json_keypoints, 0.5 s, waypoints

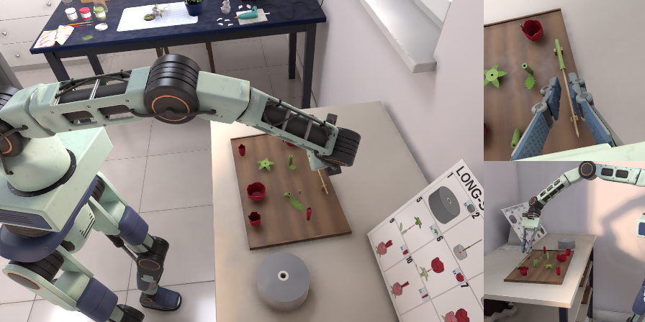R 645 284 883, -12 60 -79, 94 33 10, 16. Base. Camera 624 -424 1629, -19 66 -73, 98 20 -8
{"arm": {"points": [659.5, 212.0, 977.8, 628.1, 277.7, 880.8, 661.5, 289.6, 884.6]}, "base": [0.0, 0.0, 0.000]}

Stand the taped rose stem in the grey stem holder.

{"arm": {"points": [654.8, 233.6, 932.9, 623.7, 299.5, 835.8, 657.2, 311.3, 839.7]}, "base": [-0.2, -0.1, 0.000]}
